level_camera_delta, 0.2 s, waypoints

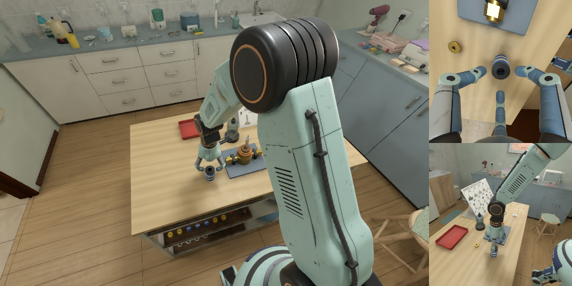R -19 647 410, 0 100 1, 2 1 -100, 57, tips 0 -36 147, 32 19 146, -31 18 146. Base. Camera 1553, 0 77 63, 100 0 0

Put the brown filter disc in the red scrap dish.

R516462509500504500501t500500500i499500500m500500500 B500500500
